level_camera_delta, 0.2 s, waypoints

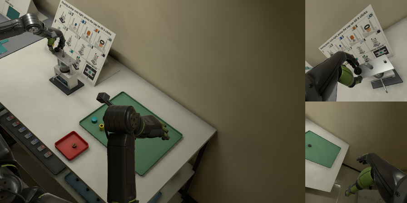R 60 789 558, 0 100 0, 76 0 65, 96, tips 15 -12 123, 21 106 124, 4 106 125, -13 107 122, -28 104 102. L -351 1017 1227, 0 100 0, -51 0 -86, 33, tips 14 -23 124, 24 -71 125, 6 -71 125, -10 -41 59, -22 -41 54. Base. Camera 2017, 8 74 67, 99 -11 0

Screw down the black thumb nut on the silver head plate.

R500500500500500500500 L504500503500500500501t500500500i500499500m500500500r500501504l501501503 B500500500
